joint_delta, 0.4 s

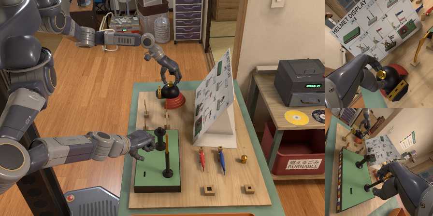R joints 93 84 -137 121 -29 -7 77, 366 -232 191, 33 6 -94, 70 66 28, 32, tips 15 23 124, 24 70 125, 6 70 125, -10 41 66, -21 39 60. L joints 60 51 -82 72 65 -50 -19, 564 274 125, -3 -5 -100, -90 43 0, 36, tips 15 -21 124, 24 -72 125, 6 -72 125, -10 -40 66, -21 -39 60. Torso joints 716. Base. Camera 310 -951 975, 13 77 -63, 98 -19 -3

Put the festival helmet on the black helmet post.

R499500500500500500500501t500500500i500500500m500500500r500500499l500500500 L501498500499499502499498t500498500i500503500m500502500r500500501l500500500 B500500500
